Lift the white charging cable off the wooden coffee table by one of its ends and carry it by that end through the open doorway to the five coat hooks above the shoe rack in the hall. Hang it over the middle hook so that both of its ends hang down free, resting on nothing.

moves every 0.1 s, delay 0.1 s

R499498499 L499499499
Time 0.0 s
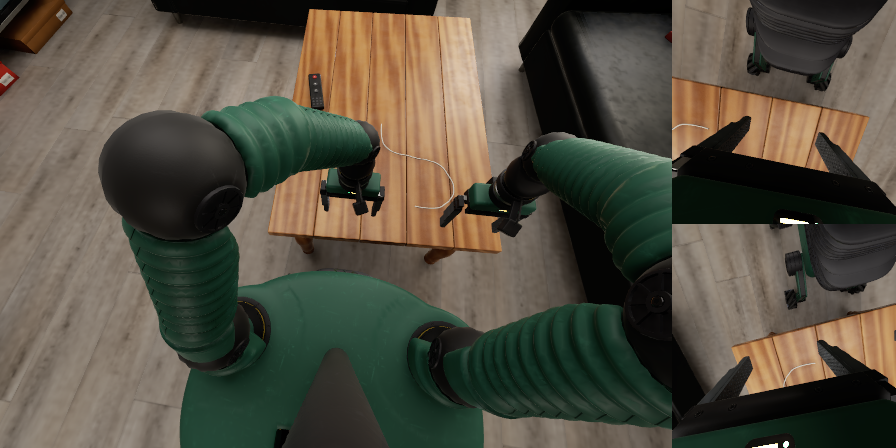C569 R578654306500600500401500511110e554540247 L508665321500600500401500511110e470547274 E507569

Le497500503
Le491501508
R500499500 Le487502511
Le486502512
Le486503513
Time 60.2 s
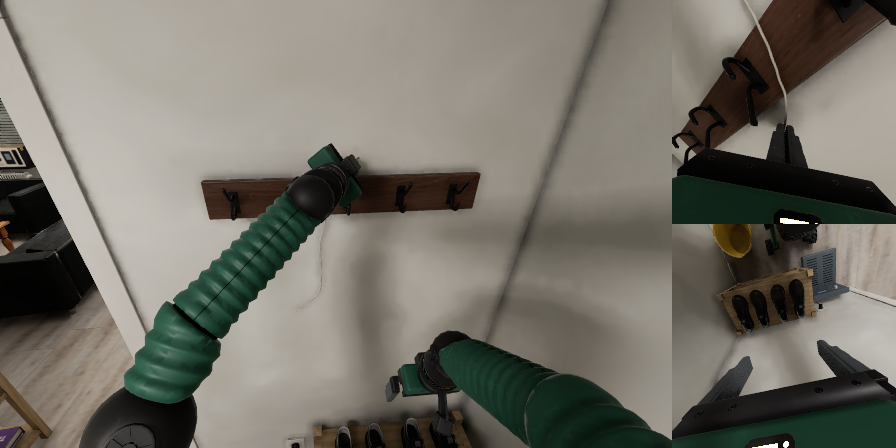C528 R544662346497594534400500491110e548556255 L511545409527504596443420519003e454578285 E495527

L523530501505501518500
L513534501504501519500e495504504
L505538499503501519500e489502503
L499540498502502518500
L496541497502502518500
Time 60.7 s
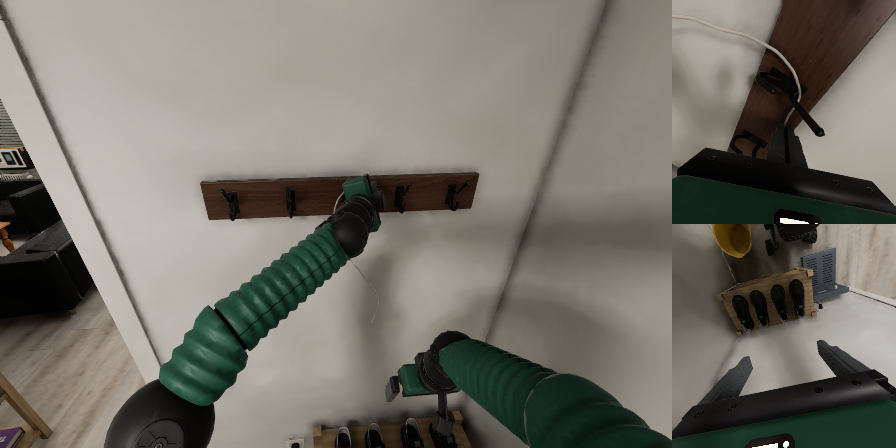C528 R544662346497594534400500491110e548556255 L522562411527505596474404512003e455580286 E495527

L495542497502501519500
L496542497502501519500
L496541497502502519500
L495542497501503519500e491503503
L494542497500504519500
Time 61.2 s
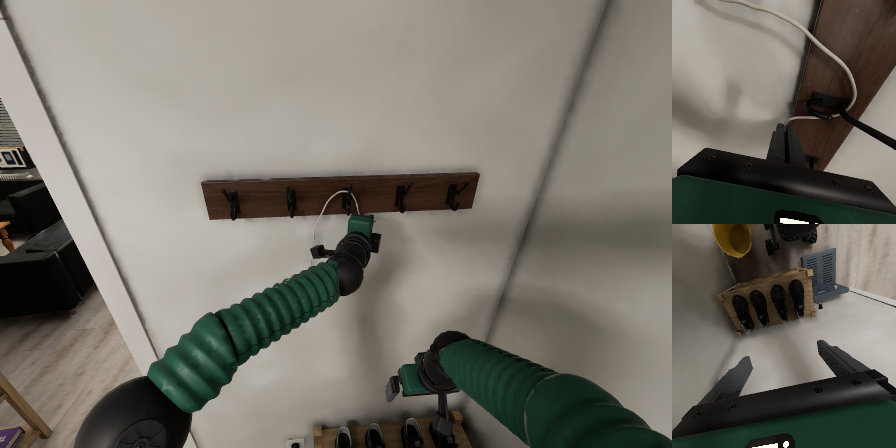C528 R544662346497594534400500491110e548556256 L520587410527511596513401507003e449579286 E495527

L494541497500504519500
L494541497501503519500
L494541496501503518500
L495541496501503518500
L494541497500503519500
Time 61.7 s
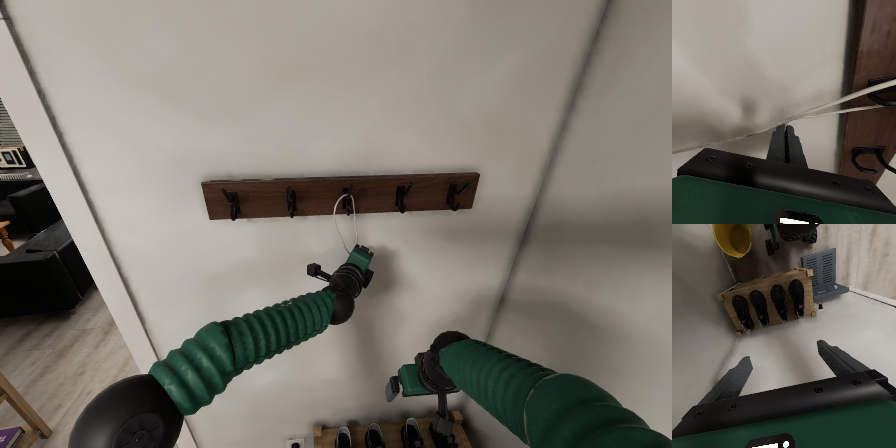C528 R544662346497594534400500491110e548556256 L518608409528518594543410505003e448580287 E495527

L494540497500504519500
L494538497501504518500
L495530497501502514500
L496521497500501510500
L498510497500501505500
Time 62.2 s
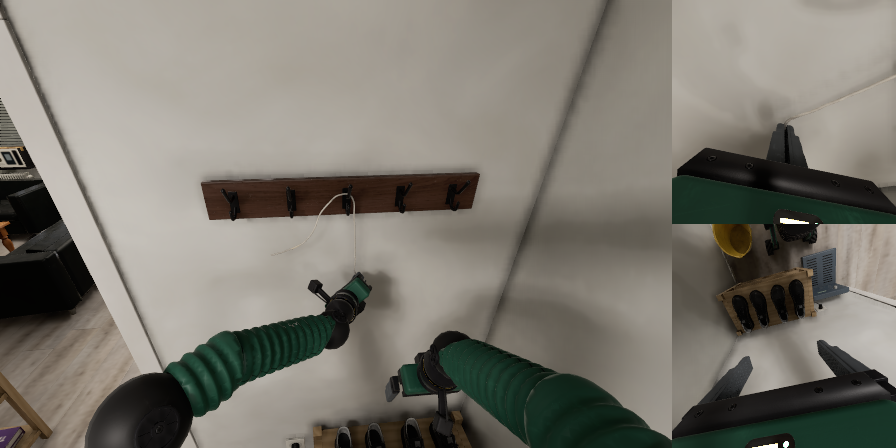C528 R544662346497594534400500491110e548556255 L515629408527526593570429500003e449583290 E495527

L499502498
hold
hold
hold
hold
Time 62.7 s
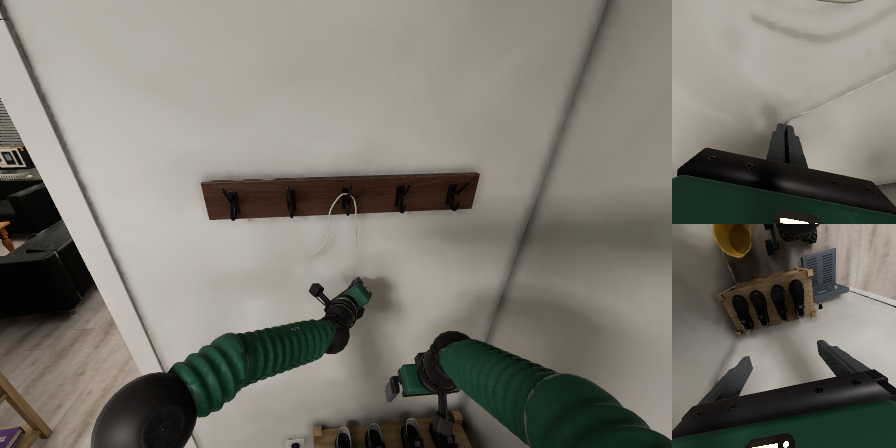C528 R544662346497594534400500491110e548556255 L515632408526527593573432499003e449584290 E495527

L498498498
hold
L498498498
hold
hold
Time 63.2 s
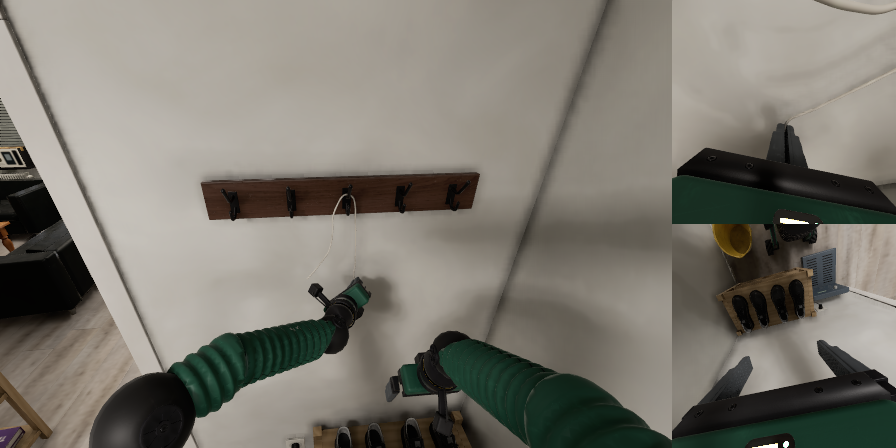C528 R544662346497594534400500491110e548556255 L515632408526527593573432500003e449584290 E495527

hold
hold
hold
hold
hold
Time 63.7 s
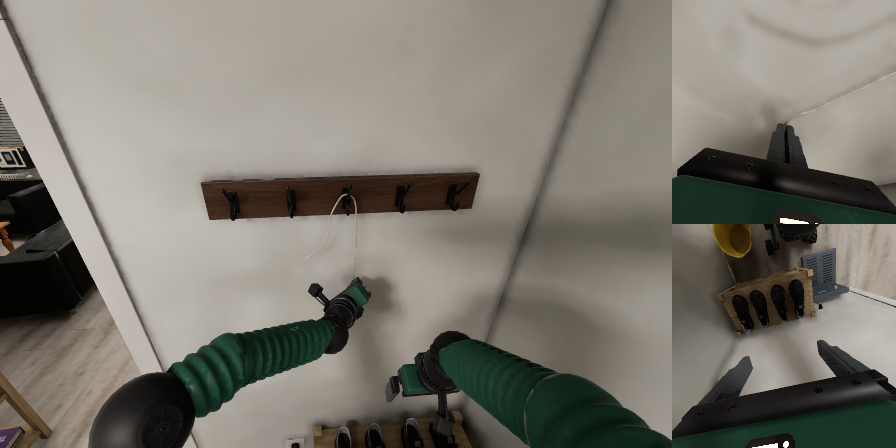C528 R544662346497594534400500491110e548556255 L515632408526527593573432499003e449584290 E495527

hold
L499498498500500500540
L499498498500500500540
L499498499500500500540
L499498499500500500529
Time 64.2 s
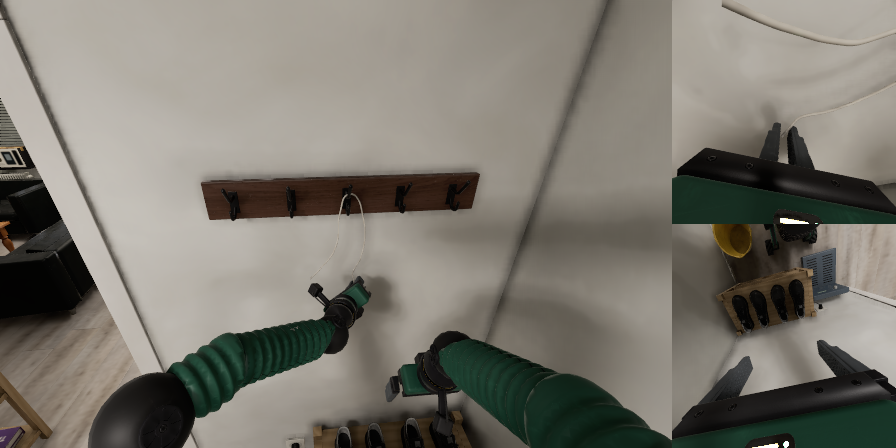C528 R544662346497594534400500491110e548556255 L515632408526528593573432500029e449584290 E495527

hold
hold
hold
L500498490
L501498477e493492493
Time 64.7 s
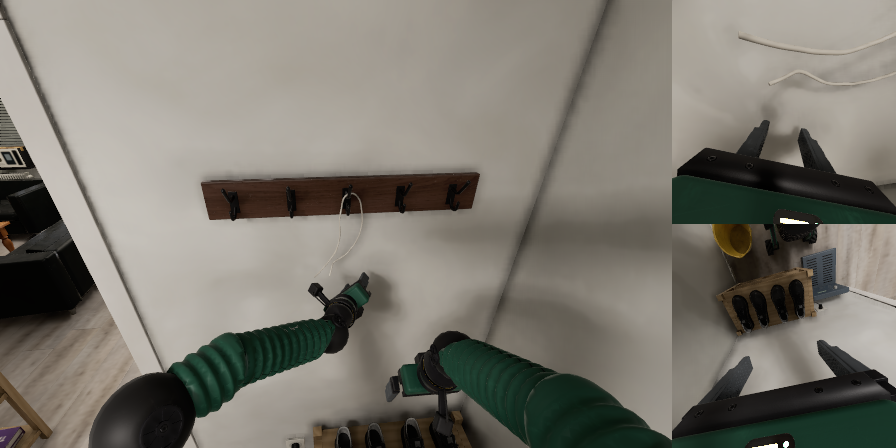C528 R544662346497594534400500491110e548556255 L515632408526528592573432500050e449584290 E495527

L500494467501499500500
L497487462501497500500
L494478460502494500500
L491470459503491500500
L489465459503490500500
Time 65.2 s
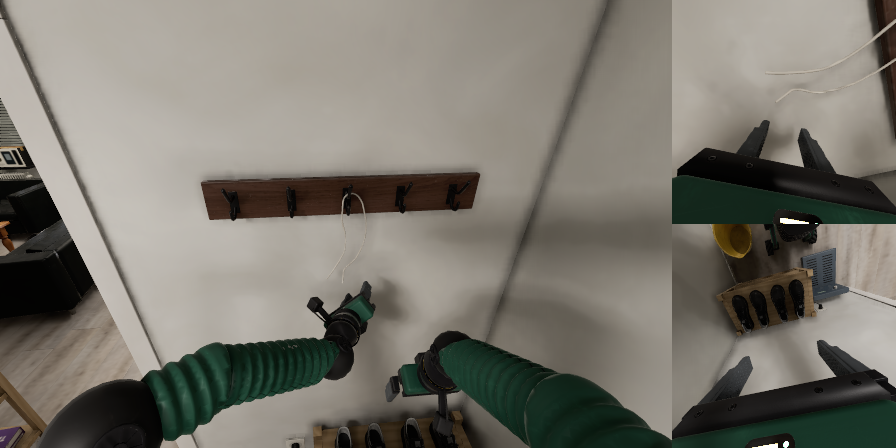C528 R544662346497594534400500491110e548556255 L514627392522526594573432501050e447574281 E495527

L488463460503489499500
L487463460503489499500
L488463460503489500500
L489468465503490500500
L491475473502492500500
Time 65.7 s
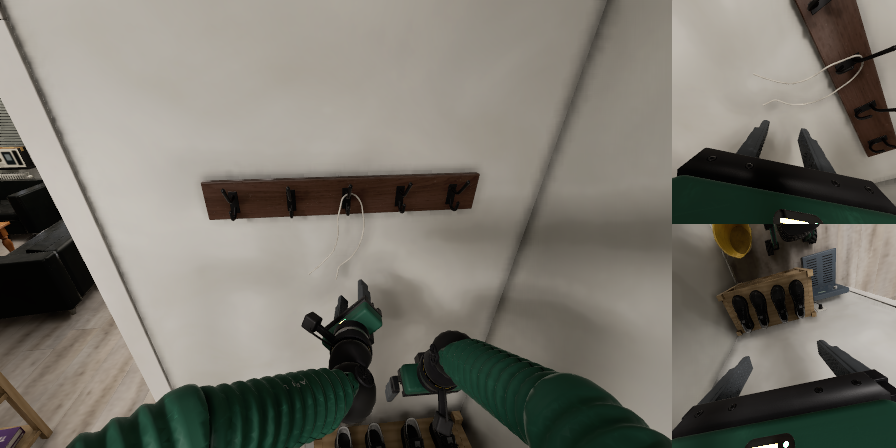C528 R544662346497594534400500491110e548556256 L508609371505520598572431510050e452560259 E495527

L494485483501495500500
L496493493
hold
hold
hold
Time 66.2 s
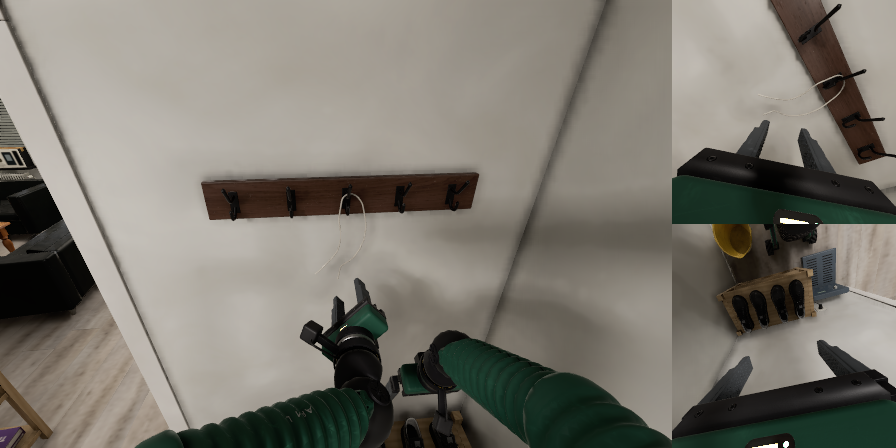C528 R544662346497594534400500491110e548556256 L506602364498518598571431514050e454557250 E495527

hold
hold
hold
hold
hold
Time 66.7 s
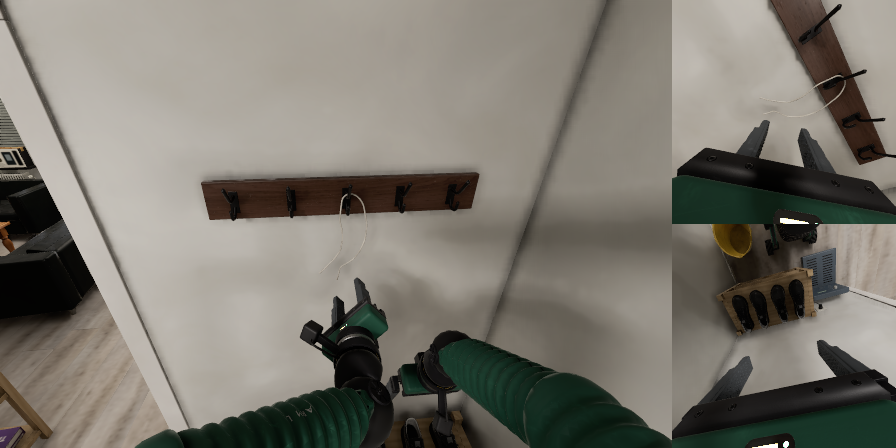C528 R544662346497594534400500491110e548556256 L506602364497518598571431515050e454557250 E495527

hold
hold
hold
hold
hold
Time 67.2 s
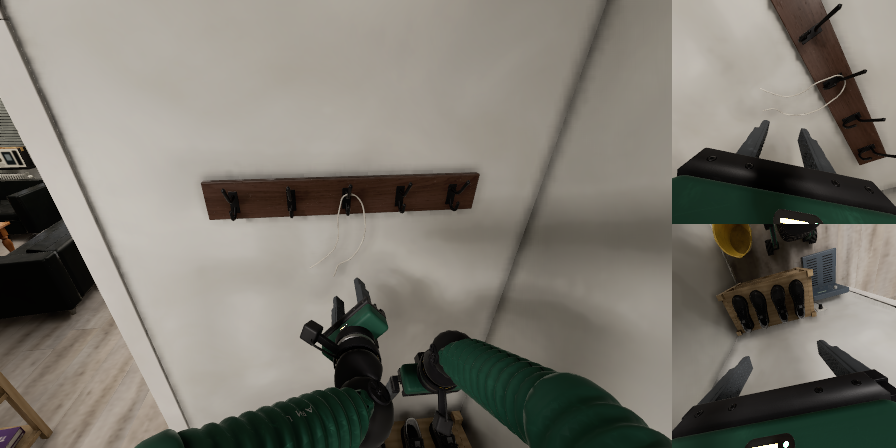C528 R544662346497594534400500491110e548556256 L506602364497518598571431515050e454557250 E495527

hold
hold
hold
hold
hold
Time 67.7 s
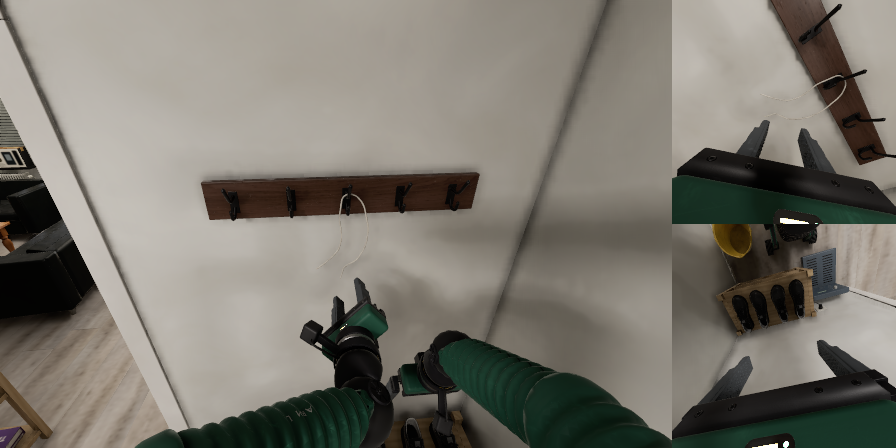C528 R544662346497594534400500491110e548556256 L506602364497518598571431515050e454557250 E495527

hold
hold
hold
hold
hold
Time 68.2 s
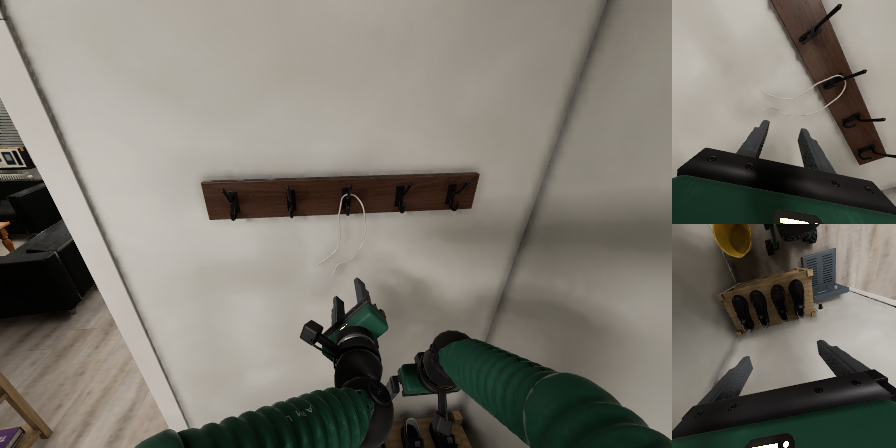C528 R544662346497594534400500491110e548556256 L506602364497518598571431515050e454557250 E495527

hold
hold
hold
hold
hold
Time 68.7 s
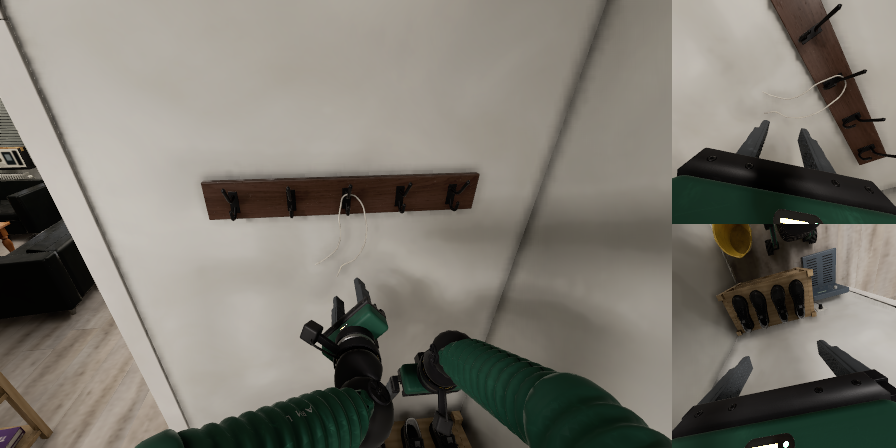C528 R544662346497594534400500491110e548556256 L506602364497518598571431515050e454557250 E495527

hold
hold
hold
hold
hold
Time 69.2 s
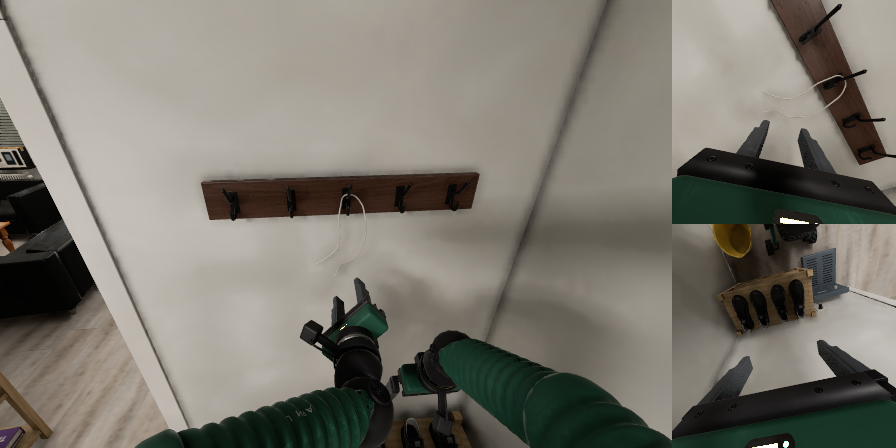C528 R544662346497594534400500491110e548556256 L506602364497518598571431515050e454557250 E495527

hold
hold
hold
